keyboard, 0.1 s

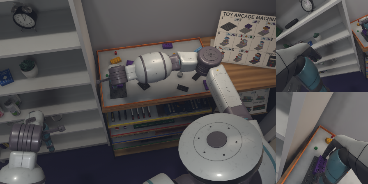R -136 1145 829, -2 100 4, -14 -4 99, 36, tips 22 20 152, 21 97 154, 8 56 78. L -369 907 403, 0 100 0, 47 0 -88, 119, tips 21 14 152, 30 -130 154, 6 -130 154. Camera 1183, 0 83 55, 100 0 0

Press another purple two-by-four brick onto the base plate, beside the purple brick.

R> d1 r5 x15
